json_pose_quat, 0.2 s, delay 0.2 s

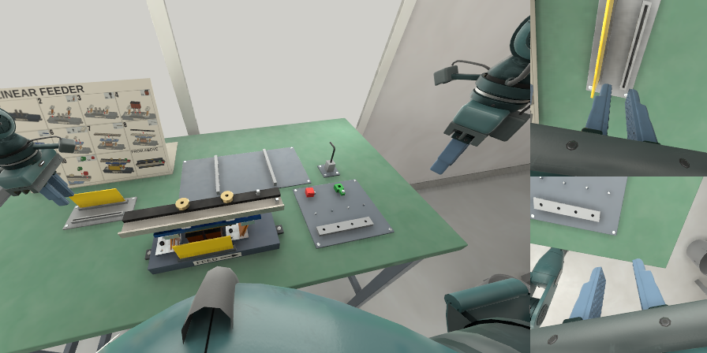R 331 -411 232, -1 1 -100, 43 -90 -1, 34. L 523 416 93, 0 -1 -100, -100 -2 0, 18. Base. Head -11 45. Camera 109 -16 488, 69 -14 -71, -19 -98 0
{"right": {"position": [0.331, -0.411, 0.232], "rotation": [0.005, -0.976, -0.219, 0.003], "gripper": 0.034}, "left": {"position": [0.523, 0.416, 0.093], "rotation": [0.002, 0.714, -0.700, 0.003], "gripper": 0.018}, "base": [0.000, 0.000, 0.000], "head": [-0.194, 0.786]}

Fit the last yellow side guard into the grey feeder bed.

{"right": {"position": [0.332, -0.411, 0.232]}, "left": {"position": [0.552, 0.389, 0.086]}}
